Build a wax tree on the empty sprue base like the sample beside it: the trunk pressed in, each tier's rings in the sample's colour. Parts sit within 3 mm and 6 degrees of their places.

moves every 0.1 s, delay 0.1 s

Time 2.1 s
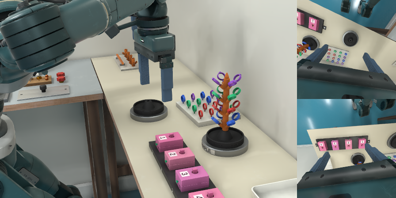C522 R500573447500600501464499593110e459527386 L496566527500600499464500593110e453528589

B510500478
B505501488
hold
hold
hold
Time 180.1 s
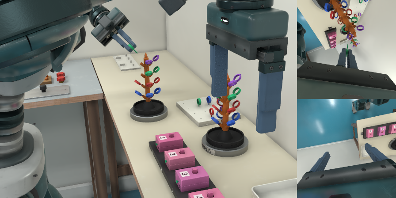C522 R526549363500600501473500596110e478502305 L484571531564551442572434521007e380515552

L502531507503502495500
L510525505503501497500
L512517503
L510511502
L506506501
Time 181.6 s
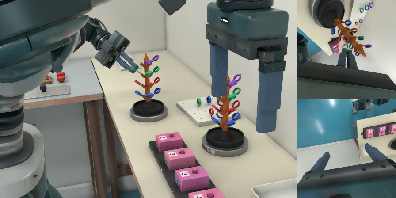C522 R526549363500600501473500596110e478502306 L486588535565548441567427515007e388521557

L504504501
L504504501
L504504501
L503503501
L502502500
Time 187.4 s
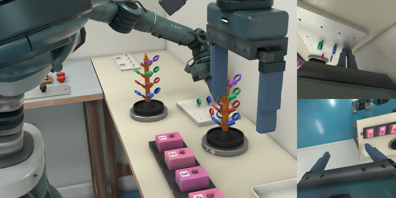C522 R526549363500600501473500596110e478502305 L553622545528584453588497547006e480545533

L500492501
L500484501
L499476501
L494469500500501498500
L488464498500502496500e475459533
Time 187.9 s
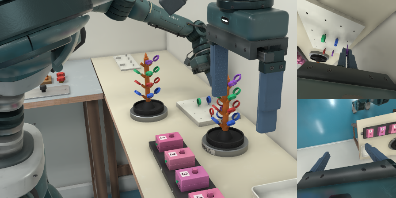C522 R526549363500600501473500596110e478502305 L553614545528584453588496546006e476537541

L481459497501502495500e466458534
L475457496501503494500e460462532
L471458495501504493500
L468460494500504492500e450480524
L466462493501504491500e445490521
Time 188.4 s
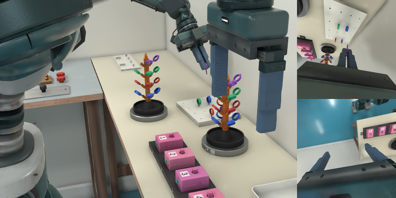C522 R526549363500600501473500596110e478502305 L541591543536581454589484542006e456516558

L464464494502504491500e444493516
L461466494502504491500
L459469493502505490500
L457473493502505489500
L455477494503505489500
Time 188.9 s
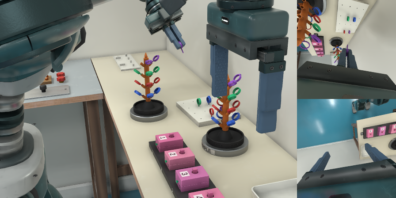C522 R526549363500600501473500596110e478502305 L520572540548575455587465535006e424514565

L453482494504505488500
L452487493504504487500e436533482
L451496493505504486500e437537473
L452504494506505486500e438537465
L458514496506504487500
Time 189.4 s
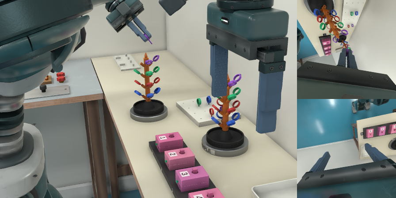C522 R526549363500600501473499596110e478502306 L495565536563565458577441524006e389530556

L467522497505503489500
L481526498504502491500
L495524500503502494500e492511488
L505519503e503508500
L508512503e507502506
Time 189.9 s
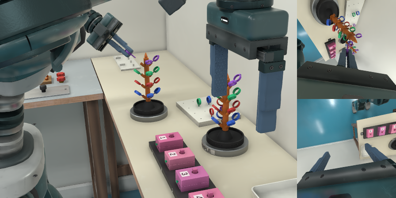C522 R526549363500600501473500596110e478502305 L483576534572557460567427515006e371542540

L506507502e506499506
L504504501e503498504
hold
hold
L500500500
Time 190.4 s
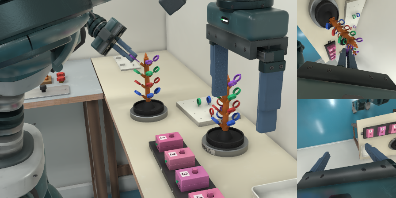C522 R526549363500600501473500596110e478502305 L486579535571558460567427515006e373542543

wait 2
L501501500501499500500
L502502500502498500500
L503504500
L504504500
L504504501
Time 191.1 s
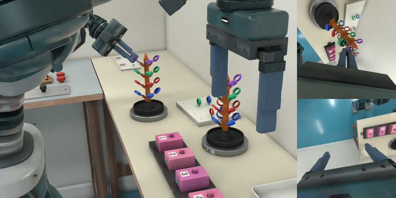C522 R526549363500600501473500596110e478502305 L487580535572558462567427515006e374541543

L504504501
L504503501
L503502501
hold
L500501500
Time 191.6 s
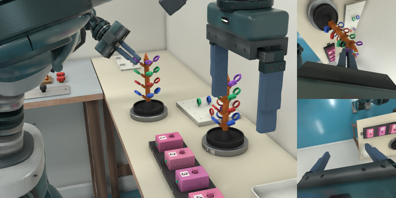C522 R526549363500600501473500596110e478502305 L489582536572558462567427515006e376541545

hold
hold
hold
L500500500500500500510
hold
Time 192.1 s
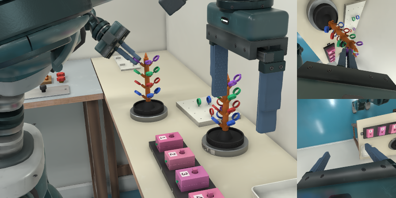C522 R526549363500600501473500596110e478502305 L489582536572558462567427515006e376541545

hold
hold
L499499500
L496496499
L492491498
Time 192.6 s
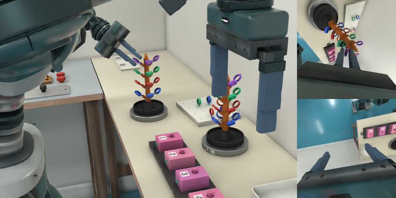C522 R526549363500600501473500596110e478502305 L488581536572558462567427515016e376541545

L486487497
L488485500500500501504e490501491
L497486506500500504500e501498502
L510488515500499509500
L523489525500498513500
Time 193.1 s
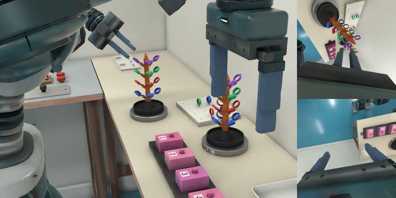C522 R526549363500600501473500596110e478502305 L484574537570561463570430515020e372540542

L533492528500498516500
L541496526500497518500
L544503522501496518500
L546509517502496518500
L546514511502496518500
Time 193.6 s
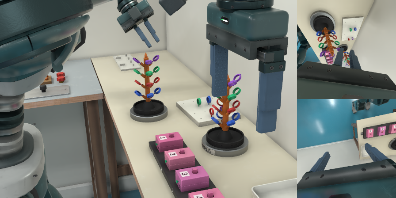C522 R526549363500600501473500596110e478502305 L504573551549580465587455520020e399524561

L546520505502496517500
L544526499503496516500
L542530495503496514500
L539533492503496513500
L535537489503496512500
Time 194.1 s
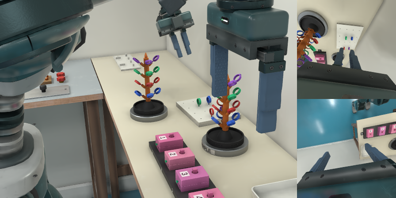C522 R526549363500600500473500596110e478502305 L529586552525592470595483526020e440512563

L530539487503497510500
L525541486503497508500
L519539488502498506500
L513534491502499504500
L508527494501499503500
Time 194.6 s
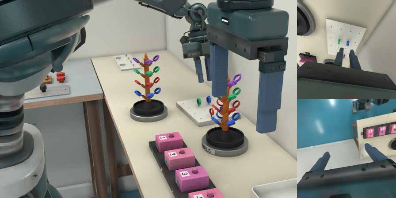C522 R526549363500600500473500596110e478502305 L543607545510596474595498530020e468521551

L504520496
L501512498
L500504499501500500500
hold
hold
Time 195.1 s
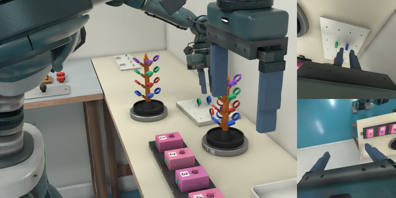C522 R526549363500600501473500596110e478502305 L544614544508597475595500531020e474527546

L500500501
hold
hold
hold
L500507499
L500514499499499499500
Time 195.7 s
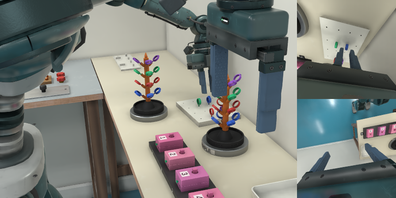C522 R526549363500600501473500596110e478502305 L544614544508597476595500531020e474527546

L501516498
L501514498500500500500
L501510499
L500506500
L500503500
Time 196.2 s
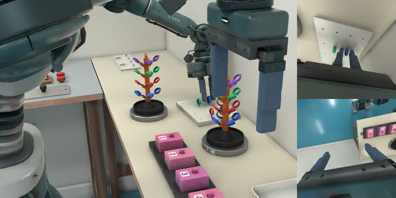C522 R526549363500600501473500596110e478502305 L544622543508596475595500532020e475532544

hold
hold
L500499500500500500487
hold
L500500500
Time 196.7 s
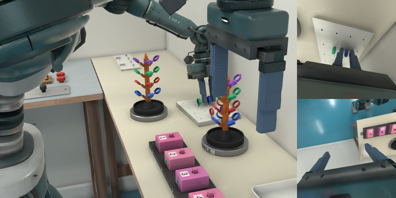C522 R526549363500600501473500596110e478502305 L544622543508596475595500532015e475533543

hold
hold
L500496500500500500497
L500492500
L500484500
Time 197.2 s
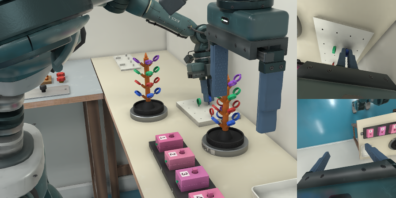C522 R526549363500600501473500596110e478502305 L544621543508596475595500532008e475532544

L499478500500499500500
L495474502498495500500e491479512
L490474503496491501500
L485477505494487501500
L481482506492484501500
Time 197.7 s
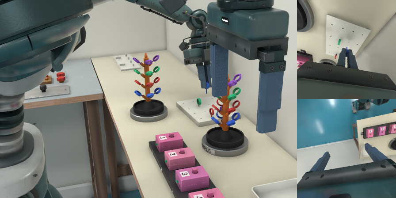C522 R526549363500600501473500596110e478502305 L542608544510596472591502541008e471523549

L479486507492482502500
L478489507492482503500
L478491507491483503500
L478492507491483502500
L478494507491484503500
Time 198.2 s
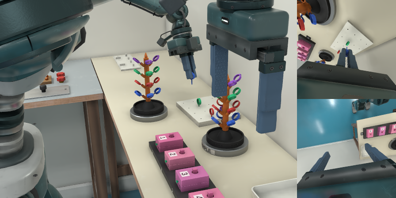C522 R526549363500600501473499596110e478502305 L530602547518591463573513567008e455518559

L478495507491484504500
L478495506490484504500
L478496506490484504500
L478497506490484504500e472506508
L478498505490485505500
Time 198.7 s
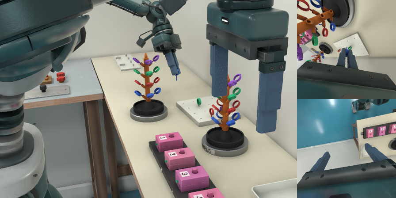C522 R526549363500600501473499596110e478502305 L518599550526585454548530583008e439518564

L477499505489485505500
L478499505489485505500
L478500504489485506500
L479501503489486506500
L479503502488487506500
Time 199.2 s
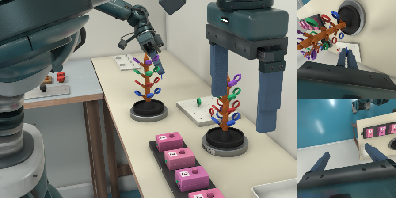C522 R526549363500600501473500596110e478502305 L505598553533577446519551584008e425520565

L479504502488487507500
L481505501489487507500
L483506498489488506500
L486508496490490505500
L490510494493492505500
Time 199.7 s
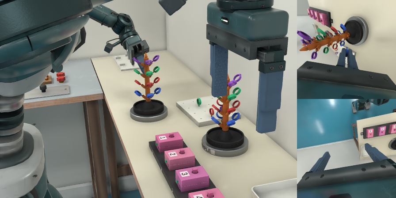C522 R526549363500600501473500596110e478502305 L495601552539569438493569572008e415522565

L494510492495494503500
L498509492497497502500
L500505496
hold
L499500500500499500500
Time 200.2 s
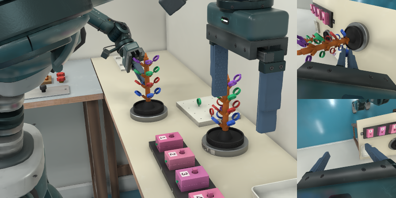C522 R526549363500600501473500596110e478502305 L493605549540566437485573567008e414523565

hold
hold
hold
L500502497499501500500
L499504494
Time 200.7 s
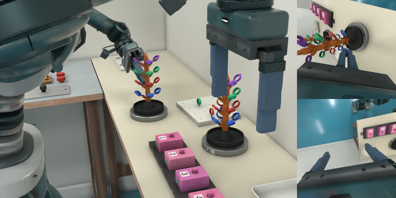C522 R526549363500600501473500596110e478502305 L493605549541566437484573567008e414523565

L500504494
L500503495
L500502497
hold
hold
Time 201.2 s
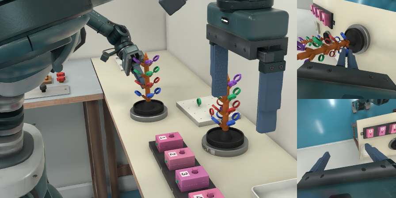C522 R526549363500600501473500596110e478502305 L493607547540566436485574566008e415523565

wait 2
L501501500
L501503499501500500500
L501504497
L501504496
L501504496
L501504496
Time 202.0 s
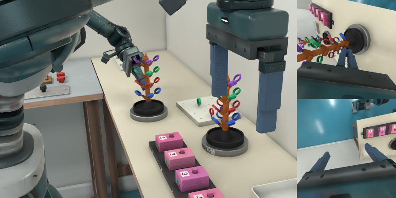C522 R526549363500600501473500596110e478502305 L493608546540566437485573567008e416523565

L501504497
L500503498
L500501499
hold
hold
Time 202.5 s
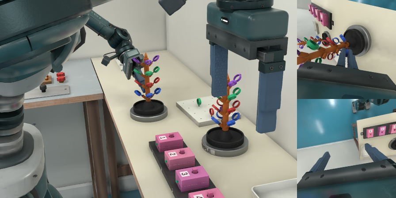C522 R526549363500600501473500596110e478502305 L494609544541566437485573567008e417524565

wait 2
L500501499500501501510
hold
L501501500500500500500
hold
L500498502
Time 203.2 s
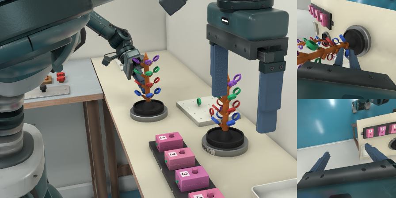C522 R526549363500600501473500596110e478502305 L494610544540566437485573567018e417524565

L499495504
L498491508
L497487513
L501484518501501499503
L508485522504504498500
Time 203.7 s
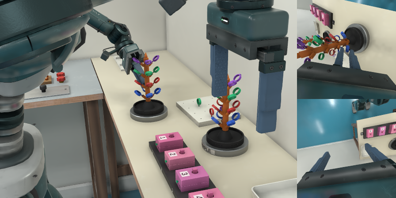C522 R526549363500600501473500596110e478502305 L493605549540566437485573567018e415523565

L518488524507507496500
L528491525509510495500
L535494523511512494500
L536497518511513493500
L534499513511513493500
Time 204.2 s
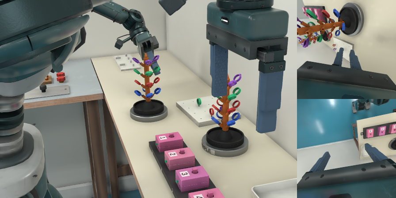C522 R526549363500600501473500596110e478502305 L506600562535573441503562579021e425523565

L531501509511513494500
L530502505511513494500
L529502501511513494500
L527502498511513495500
L525503494510514495500
